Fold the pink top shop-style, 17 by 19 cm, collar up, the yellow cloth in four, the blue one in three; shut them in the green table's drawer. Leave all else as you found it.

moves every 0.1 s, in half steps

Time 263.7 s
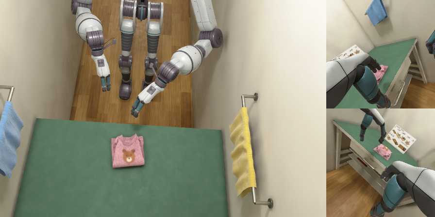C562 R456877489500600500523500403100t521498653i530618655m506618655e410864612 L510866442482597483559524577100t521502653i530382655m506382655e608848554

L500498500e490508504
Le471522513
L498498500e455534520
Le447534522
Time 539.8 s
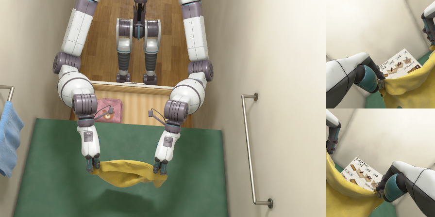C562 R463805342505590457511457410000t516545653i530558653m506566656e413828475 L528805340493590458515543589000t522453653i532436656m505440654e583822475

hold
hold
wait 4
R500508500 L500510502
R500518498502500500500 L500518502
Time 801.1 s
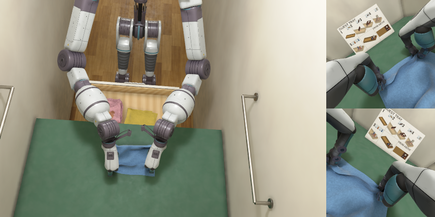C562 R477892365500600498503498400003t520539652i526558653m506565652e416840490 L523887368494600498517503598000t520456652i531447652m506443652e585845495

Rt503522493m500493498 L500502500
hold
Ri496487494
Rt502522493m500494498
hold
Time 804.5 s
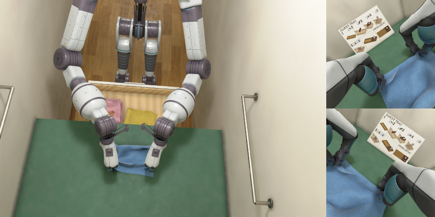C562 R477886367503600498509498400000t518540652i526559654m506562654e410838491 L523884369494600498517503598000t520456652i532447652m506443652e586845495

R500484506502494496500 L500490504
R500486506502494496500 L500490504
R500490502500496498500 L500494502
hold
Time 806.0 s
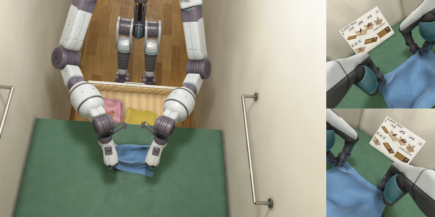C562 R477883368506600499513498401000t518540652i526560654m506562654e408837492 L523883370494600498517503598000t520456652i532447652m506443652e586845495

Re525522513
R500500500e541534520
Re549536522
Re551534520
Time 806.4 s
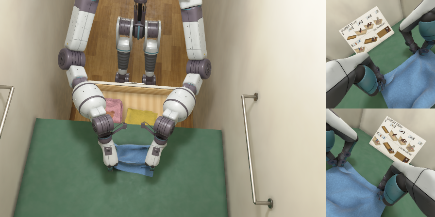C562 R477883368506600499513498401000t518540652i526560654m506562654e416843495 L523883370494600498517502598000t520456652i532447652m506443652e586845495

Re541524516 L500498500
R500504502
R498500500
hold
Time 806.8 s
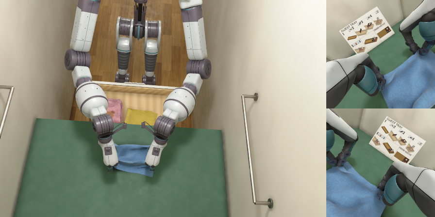C562 R477883368506600499513498401000t518540652i526560654m506562654e421846497 L523882370494600498517503598000t520456652i532447652m506443652e586845495

hold
hold
hold
R500492502 L500492502498498500500
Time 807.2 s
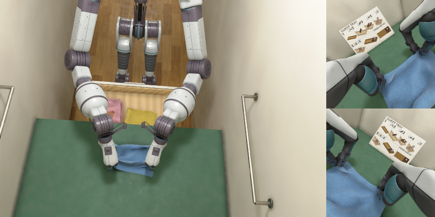C562 R477883368506600499513498401000t518540652i526560654m506562654e421846497 L523883370494600498517503598000t520456652i532447652m506443652e586845495

R498484504 L500486502498496500500
R498480506498500500500 L500482504500494500500
R498482506 L500480504500494500500
R498482508 L500480506500494500500
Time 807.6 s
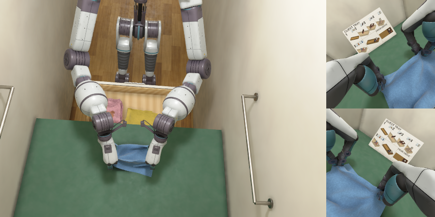C562 R476879369506600498513497401000t518540652i526560654m506562654e420847498 L523879371494600497514504599000t520456652i532447652m506443652e586846496

R498478508 L500478508
R498476512 L500476508500496500500
R495476514498500500500 L502478510
R495476518 L499476516500500500500
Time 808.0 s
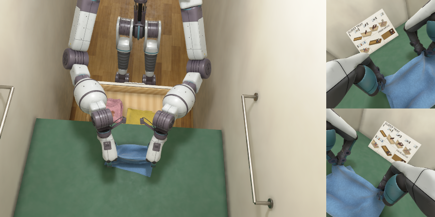C562 R476874372506600497513496401000t518540652i526560654m506562654e418847498 L523874372494600497511504599000t520456652i532447652m506443652e587846496

R497474522 L499472518
R499472526500502500500 L499470522498502500500
R497472532500502500500 L501472528
R497472536498502500500 L501474536500502500500
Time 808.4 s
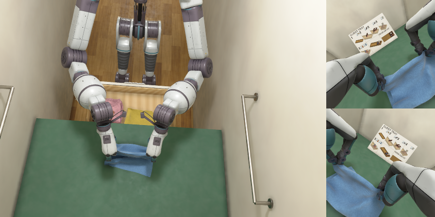C562 R475868377506600496512496401000t518540652i526560654m506562654e415848501 L523868377494600496512505599000t520456652i532447652m506443652e589846498

R496472540 L500472538
R498476544 L500476542498500500500
R500478546500500500500 L502478546
R502480552 L502480552e525506525
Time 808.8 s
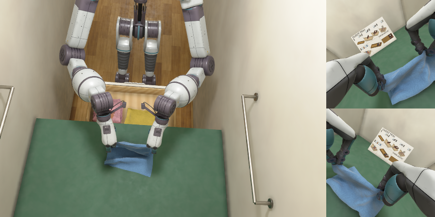C562 R475863385506600495512494401000t518540652i526560654m506562654e412850507 L523863385494600494512506599000t520456652i531447652m506443652e593848503

R502484556500500500500 L502482554500500500500
R502488556498500500500 L502486556
R502494554 L502494556500502500500
R500502552 L500502552
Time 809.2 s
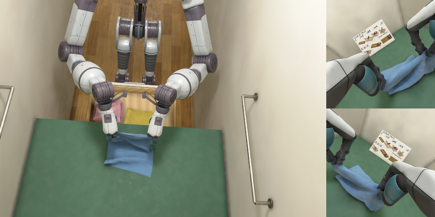C562 R475860399506600493511492401000t518540652i526560654m506562654e409853515 L523859399494600493512507599000t520456652i531447652m506443652e598850510

R500512548500500500500 L502514548500500500500
R502524546 L500524544
R502530542500498500500 L500530542498500500500
R500530538 L500532540
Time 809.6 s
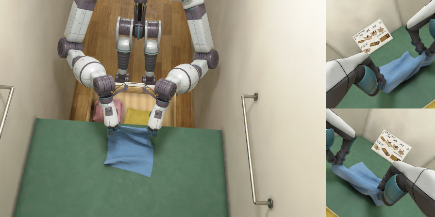C562 R475864409506600493512492401000t518540652i526560654m506562654e406856524 L524864409494600492512508599000t520456652i531447652m506443652e601853520

R501530536498500500500 L501530536
R501528534 L503528532
R501526530 L501526530500500500500
R501522526 L501522528498500500500
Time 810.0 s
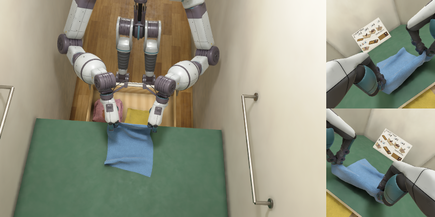C562 R475870416506599491512491401000t518540652i526560654m506562654e404859533 L524870416494599492512509599000t520456652i531447652m506443652e603855528

R501522524500500500500 L501520524
R501522522 L501522522
R499518520498500500500 L499518518
R499516516 L499516516
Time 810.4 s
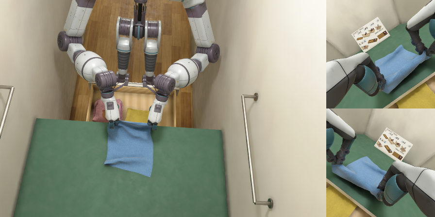C562 R475874421506599491512490401000t518540652i526560654m506562654e403860539 L524874421494599491512510599000t520456652i531447652m506443652e604856534

R499516516 L499516516498500500500
R501516516 L501516516
R502514512 L501516514
R500508506
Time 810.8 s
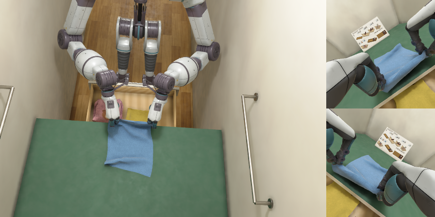C562 R476878424506599490512490401000t518540652i526560654m506562654e403861543 L524877424494599490512511599000t520456652i531447652m506443652e605857538

L500504502
R500500500
L500500500
hold
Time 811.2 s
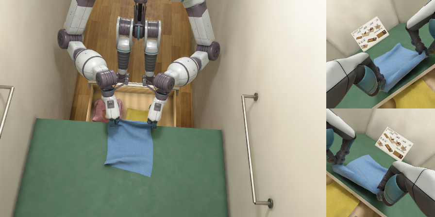C562 R476878424506599490512490401000t518540652i526560654m506562654e403861543 L524878424494599490512511599000t520456652i531447652m506443652e605857538

hold
hold
R500498500 L500498500
hold
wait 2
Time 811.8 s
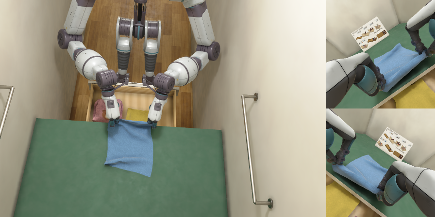C562 R476878424506599490512490401000t518540652i526560654m506562654e403861543 L524877424494599490512511599000t520456652i531447652m506443652e605857538

R498502494 L498502494
R499504486 L498504488500498500500
R497508480500498500500 L499508484
R497510478500496500500 L497510482502498500500
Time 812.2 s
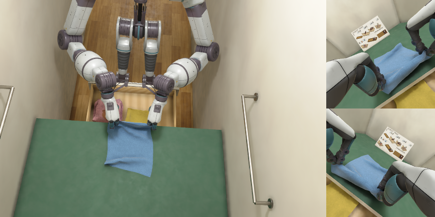C562 R475879421506599491513490401000t518540652i526560654m506562654e403860542 L524879422494599490511510599000t520456652i531447652m506443652e604857537

R497512474502496500500 L495512480502496500500
R497514470502496500500 L495516478502496500500
R497520468502496500500 L497520476502496500500e489500484
R497520468502496500500 L497520474502496500500
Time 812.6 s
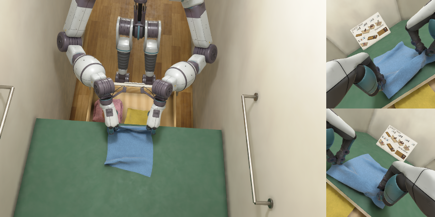C562 R475882416506600492516492402000t518540652i526560654m506562654e403859537 L523882418494600492509509599000t520456652i531447652m506443652e601858533

R497520468502496500500 L497520474502496500500
R497522472 L497522478
R497520476502498500500 L497520480502498500500
R499518482502498500500 L499516484502498500500
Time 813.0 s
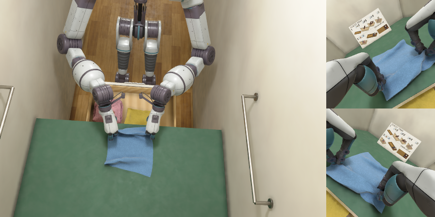C562 R474887409506600495518494402000t518540652i526560654m506562654e404858532 L522887412494600494506506600000t520456652i531447652m506443652e598858530

R501514486502498500500 L498514488502498500500
R498512490 L498512492
R498504494 L500506494
R498502498
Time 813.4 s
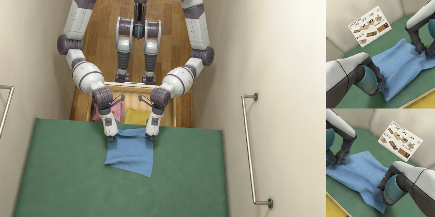C562 R474889407506600496519494402000t518540652i526560654m506562654e405858530 L522889410494600495506506600000t520456652i531447652m506443652e596859529

hold
R500500500
hold
R500496500498500500500 L500496500498500500500
R500494500494500500500 L500494502494498500500
R498492500492498498500 L500492502492498500500
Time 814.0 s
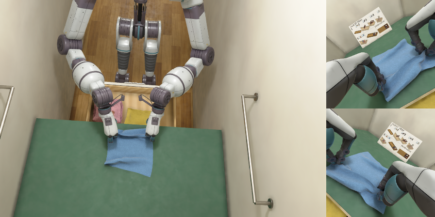C562 R474888407506600494519492402000t518540652i526560654m506562654e404858531 L522888410495600493505508600000t520456652i531447652m506443652e596859530

R500490500492498498500 L498492502492500502500
R500488498490500498500 L498488498490500502500
R500492498490500498500 L500490500490498500500
R498494498488498498500 L500492500490498500500
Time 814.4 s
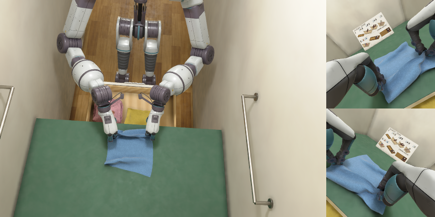C562 R474886407508599487519486403000t518540652i526560654m506562654e403859534 L522886410494599486504514599000t520456652i531447652m506443652e597860533

R498492496486498497500 L498492498488498502500
R498492492486498497500 L498494496486498501500
R496494488486498497500 L498496492484498499500
R497498484484498497500 L498498488482498499500
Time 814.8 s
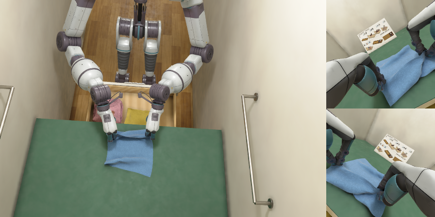C562 R474885405510597478520477405000t518540652i526560654m506562654e402859537 L522885409494597477503523597000t520456652i531447652m506443652e596861536

R497500482482498495500 L497500486482498501500
R497498482484498495500 L498500488484498501500
R497500484486498497500 L498500490486498499500
R498506490488498498500 L498506492488498500500
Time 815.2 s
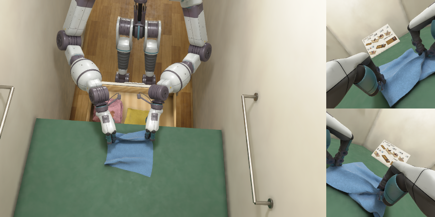C562 R473884400513593466521464409000t518540652i526560654m506562654e402860540 L521884405494593464502536593000t520456652i531447652m506443652e594863540

R500512494490500498500 L498510494490500500500
R500514496 L498514496494500500500e500502508
R500516498496500500500 L500516498496500500500
R500516500 L502518500
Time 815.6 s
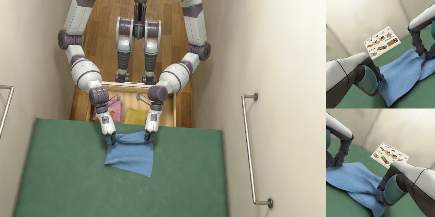C562 R473887399514591462521460411000t518540652i526560654m506562654e403861542 L521887404495591460501540591000t520456652i531447652m506443652e593863542

R500514502 L500516502
R500510502 L500510502
R500510502 L500510502
R502508502
